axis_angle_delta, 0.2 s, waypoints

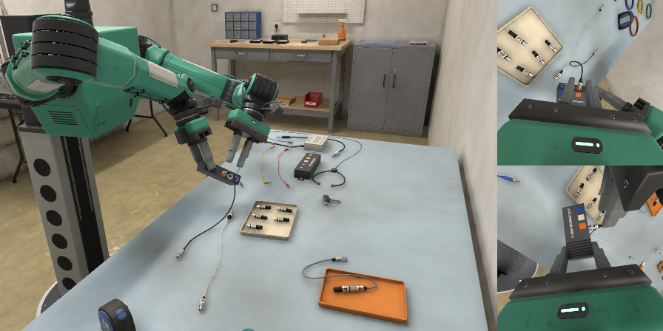R 497 -172 944, 38 -15 -91, 70 -59 39, 46. L 575 -161 961, -19 -61 -77, -69 -47 55, 22. Camera 870 -1070 1349, -25 89 -39, 96 27 -2

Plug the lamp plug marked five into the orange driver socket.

right position: 0.3 -0.6 0.2; rotation: 0.27 -0.49 -0.83 1.2; gripper: 3.6
left position: 2.9 1.7 3.1
